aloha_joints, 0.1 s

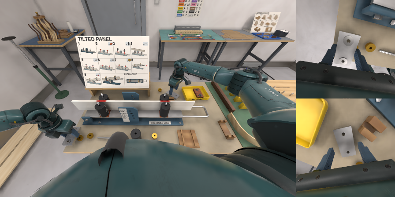R joints 70 43 -84 64 -100 77 -11, 559 -333 46, 1 0 -100, -54 84 0, 64. L joints 93 64 -121 112 -100 63 -145, 390 308 52, 1 0 -100, -26 -97 0, 48. Torso joints 426. Base. Head -15 49. Camera 105 -20 551, 64 -17 -75, -26 -97 0
[1.616, 1.116, -2.106, 1.950, -1.753, 1.100, -2.531, 0.43, 1.230, 0.743, -1.460, 1.121, -1.747, 1.344, -0.193, 0.58, 0.426, 0.000, 0.000, 0.000, -0.260, 0.851]

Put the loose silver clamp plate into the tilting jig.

[1.617, 1.116, -2.105, 1.951, -1.752, 1.102, -2.531, 0.27, 1.216, 0.737, -1.462, 1.110, -1.751, 1.328, -0.195, 0.58, 0.426, 0.000, 0.000, 0.000, -0.260, 0.850]
